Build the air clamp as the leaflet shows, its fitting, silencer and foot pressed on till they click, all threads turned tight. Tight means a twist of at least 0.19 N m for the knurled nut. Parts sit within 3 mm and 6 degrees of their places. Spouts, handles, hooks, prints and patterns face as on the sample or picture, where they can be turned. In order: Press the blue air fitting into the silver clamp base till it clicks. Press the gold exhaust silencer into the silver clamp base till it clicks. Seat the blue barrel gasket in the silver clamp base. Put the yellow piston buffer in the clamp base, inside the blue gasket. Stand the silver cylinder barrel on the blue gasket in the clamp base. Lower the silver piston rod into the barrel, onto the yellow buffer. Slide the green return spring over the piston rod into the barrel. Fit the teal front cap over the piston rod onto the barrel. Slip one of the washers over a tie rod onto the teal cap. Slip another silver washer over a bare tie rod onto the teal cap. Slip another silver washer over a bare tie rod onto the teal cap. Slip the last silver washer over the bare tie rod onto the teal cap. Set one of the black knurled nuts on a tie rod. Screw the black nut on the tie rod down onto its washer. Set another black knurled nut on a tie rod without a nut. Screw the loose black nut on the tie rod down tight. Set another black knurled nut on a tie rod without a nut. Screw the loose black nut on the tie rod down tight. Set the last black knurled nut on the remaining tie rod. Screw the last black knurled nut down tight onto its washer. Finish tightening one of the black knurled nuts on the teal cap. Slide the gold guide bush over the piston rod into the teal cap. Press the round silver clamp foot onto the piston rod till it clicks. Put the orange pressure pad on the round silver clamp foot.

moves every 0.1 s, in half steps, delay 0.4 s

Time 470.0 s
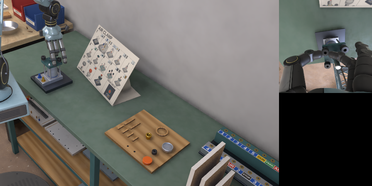C538 R401754656500600500557500418017t500478658i530601674m500519660r470597675e368596584

R502502498502398500500t500499500i500510494r500511494
R502502498500398502500i500516490r500516490
R503502496500398502500i500516489r500519487
R502500498500400502500i500513490r500515489
R502500498500400500500i500508493r500511492
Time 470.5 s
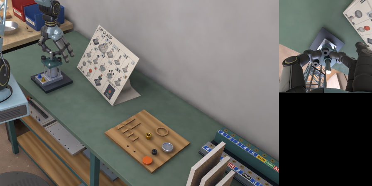C538 R402754655500600500598500483022t500476658i530602673m500521660r470599675e375595582

R502500498500408500500
R503502496502442502500i500503497r500503498
Rr500501499
hold
R502502498500502500500
